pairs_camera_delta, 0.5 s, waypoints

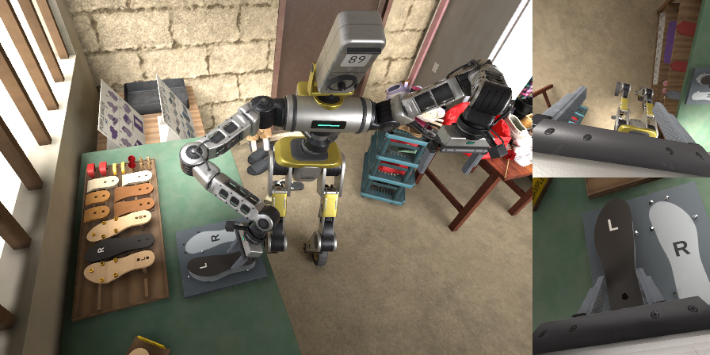R -106 262 1046, -53 68 50, -29 -70 65, 50. L 460 -24 833, -7 69 72, -100 -2 -7, 110. Base. Camera 1787, 6 -69 -72

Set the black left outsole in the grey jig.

R: position x=+1 y=+7 z=+8 rotation rx=-0.2 ry=-0.6 rz=-0.1 grip=-5 | L: position x=+0 y=+0 z=+0 | base forward=+0 left=+0 turn_left=+0.0
